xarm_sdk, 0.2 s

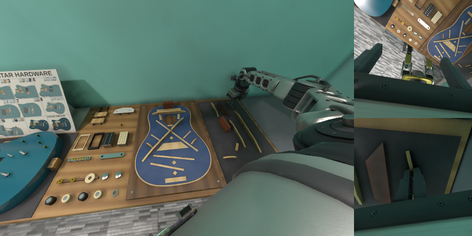R 423 -626 17, 9 -4 -99, -12 -99 3, 5. L 458 159 497, 0 0 -100, 0 -100 0, 110. Base. Head -31 46. Camera 109 -41 492, 59 -35 -72, -51 -86 0
right.set_servo_cartesian([423.0, -625.7, 17.3, 178.2, -5.7, -6.8])
right.set_gripper_position(37)
left.set_servo_cartesian([458.3, 158.9, 496.6, -180.0, 0.0, 0.0])
left.set_gripper_position(850)
base.move(0.0, 0.0, 0.0)
head.move(-30.9, 46.4)

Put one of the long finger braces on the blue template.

right.set_servo_cartesian([420.9, -611.6, 32.3, 178.2, -5.7, -9.3])
right.set_gripper_position(0)
head.move(-30.8, 46.3)
